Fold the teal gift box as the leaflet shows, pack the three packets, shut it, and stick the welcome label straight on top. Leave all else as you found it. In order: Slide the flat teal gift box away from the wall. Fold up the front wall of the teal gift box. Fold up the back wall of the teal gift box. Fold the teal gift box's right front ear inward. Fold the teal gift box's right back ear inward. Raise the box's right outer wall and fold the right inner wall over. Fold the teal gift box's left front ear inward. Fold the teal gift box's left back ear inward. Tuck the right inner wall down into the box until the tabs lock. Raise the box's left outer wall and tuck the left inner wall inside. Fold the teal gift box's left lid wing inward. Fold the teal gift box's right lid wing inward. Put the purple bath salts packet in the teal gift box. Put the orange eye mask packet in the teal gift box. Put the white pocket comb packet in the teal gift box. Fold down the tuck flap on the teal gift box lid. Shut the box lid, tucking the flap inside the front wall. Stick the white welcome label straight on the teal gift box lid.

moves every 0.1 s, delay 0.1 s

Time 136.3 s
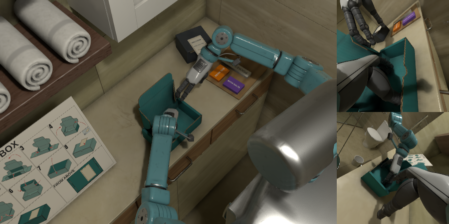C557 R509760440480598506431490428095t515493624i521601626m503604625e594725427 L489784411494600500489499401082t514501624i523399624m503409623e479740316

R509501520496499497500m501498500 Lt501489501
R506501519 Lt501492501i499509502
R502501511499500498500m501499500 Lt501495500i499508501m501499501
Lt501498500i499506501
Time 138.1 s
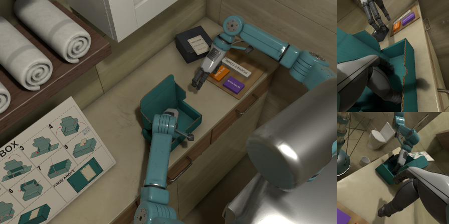C557 R525764453486599504432494427085t515497625i521597626m504597625e601722429 L489781410494600497489497401074t515497624i521408625m504408625e478740316

R547510511503498497500t500501500i500499500 L505461470499499499500
R542510510502499498500t500506500i500497500m500497500e529493498 L502477471501494496500
R534508508502499498500t501515500i500490500m500493500 L499490477502488492500
R520505505t500499500i500502500m500499500 L496497481503486489500
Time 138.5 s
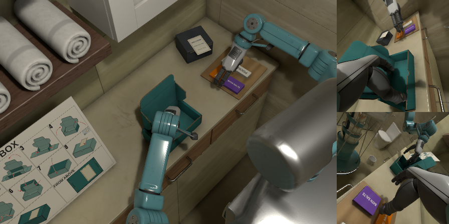C557 R544767459489599508434499425077t515501625i521593626m504594625e614721428 L491765400497600498493498400072t515497624i521410626m504409625e473740311

Rt500493499i500504499m500502500 L494499483503485488500
L492500484504485488500
Rt500495499 L490500484504485489500
L489501485504485489500
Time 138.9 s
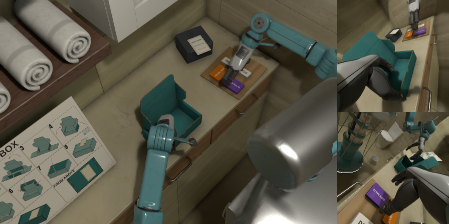C557 R549769460490599509434500425078t515501625i521594625m504593625e618720428 L489764392513599504514502401072t515497624i521410626m504409625e474746301

L488502486503485489500
L487503487503486489500
L487503487504486489500
L486503488504485489500
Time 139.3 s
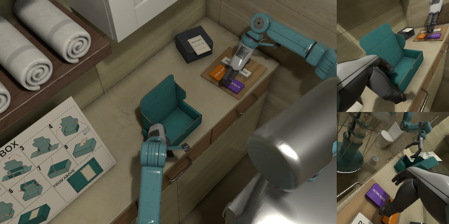C557 R549769460490599509434500425080t515499624i521594625m504594625e618720428 L485764387527595514536504407072t515497624i521410626m504409625e476750291

L485503491504485489500
L485504498504485489500
L485505504504485489500
L488505509504485489500
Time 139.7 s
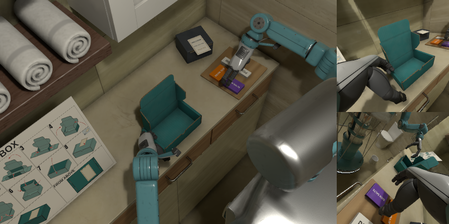C557 R549769460490599509434500425080t515499624i521594625m504594625e618720428 L479765384537589527556502417072t515497624i521410626m504410625e480754284

L490504513504486489500
L488505521503489491500
L486507526502492494500
L492510520501495497500e496497512
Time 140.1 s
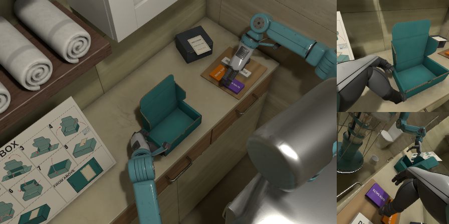C557 R549769460490599509434500425080t515499624i521594625m504594625e618720428 L474767390544580540571496429072t515497624i521410626m504410625e485756287

L499513509e492497500
L501515502e495499495
L501516500
L502516499t500499500
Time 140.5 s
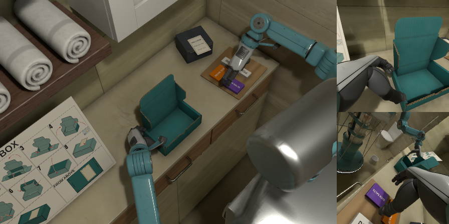C557 R549768460490599510434500425080t515499624i521594625m504594625e618720428 L472770395544578544574497433072t515498624i522411626m504410625e482754289

hold
L503515500i498497499
Lt497498500i497497499
Li497496499
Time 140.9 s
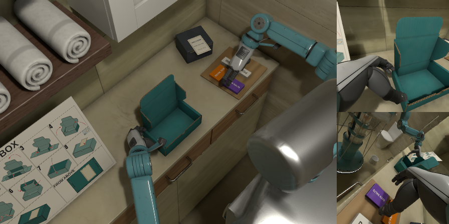C557 R549768460490599509434500425080t515499624i521594625m504594625e618720428 L471770395544578544574497432073t517498624i523412626m504410625e482754289

Lt496497500i496496500
R500507500t500506500i500494500m500495500
R501519498 Li496496500
R501528498t500506500i500494500m500495500 Lt496496501i496495500
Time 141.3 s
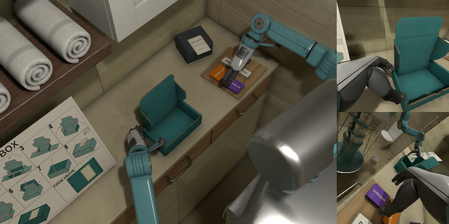C557 R549769459490599509434500425078t515500624i521593625m504593625e618720428 L472770395544578544573497432073t517498624i523411625m504410625e482754289

R501530499t500505500i500494500m500495500 Li495495500
R500525500t500505500i500494500m500495500 Lt495496501
R500517501t500505500i500494500m500495500
R499509502t500505500i500494500m500495500
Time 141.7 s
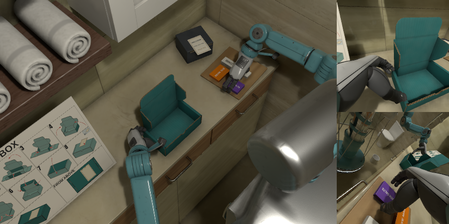C557 R550781458490599509434500425061t515508624i521584625m504585625e617725425 L472770395545578544573497432072t516497625i521411626m504410625e482754289

Rt500505500i500495500m500495500 Lt498497500i499500500m500501500
Ri500495500m500495500 Lt499492500i499504500m500503500
Rt500505500i500495500m500495500 Lt500486500i499508500m500505500
Rt500505500i500501500m500495500 Lt499485500i499508500
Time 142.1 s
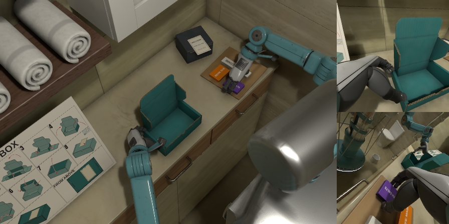C557 R550782458490599510434501425053t515511624i521579625m504579625e616725425 L471770395544578544573497432071t517498625i523412626m504411625e482754289

Rt500505500i500501500m500495500 Lt499487500i498506500m500502500
Rt500505500m500495500 Lt498491500i498504500m500499500
Rt500501500i500499500m500499500 Lt498494500i497502500m500498500
Rt500505500i500496500m500499499 Lt498496500i497501500m500497500
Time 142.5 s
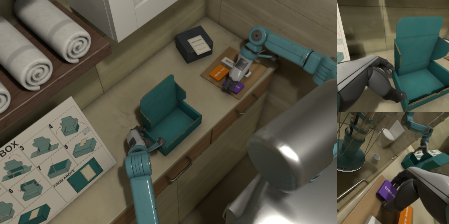C557 R550782458490599510434501425050t515513624i521580625m504575626e616725425 L471770395545578544573496432068t517496625i524412626m504414625e482754289

R499499501t501510499i500494500m500498499 Lt498498500i497500500
R497481499500501500500t501512499i500493499m500497499
R494463496500502500500t500510499m500495499 Lt498498500m500499500
R483461485500505500500t500510499i500494499m500493499 Lt498498500i498499500
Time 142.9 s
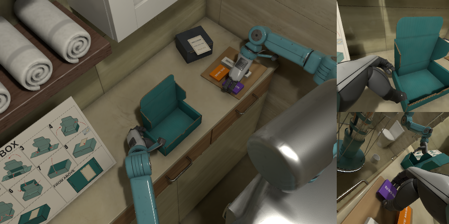C557 R550779458490599510434501425046t516516624i521577625m504576625e617724426 L471770395544578544573497432069t517496624i523412625m504411625e482754289

R472471474499508500500 Lt498499500
R466481468499509500500t500511499 Li498499500
R464487466499510500500e496502500
R463493464499510501500 Lm500499500
